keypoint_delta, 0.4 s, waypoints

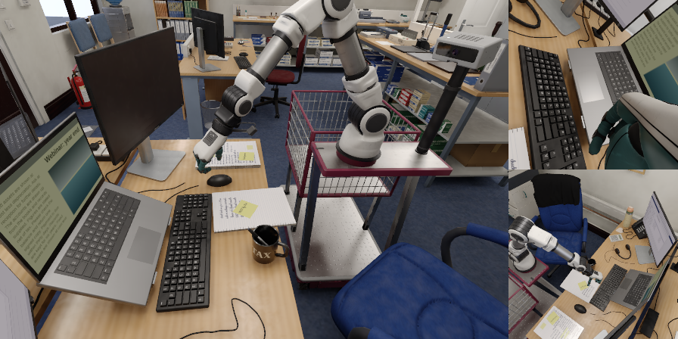R -128 501 668, -11 97 22, -68 8 -72, 44, tips -4 -11 120, 20 51 108, 7 45 63, -10 43 56. Camera 705, 2 60 80, 100 -4 0

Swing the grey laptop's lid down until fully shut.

R411408479462515443454478469t500500500i500501500m500500500r500500500
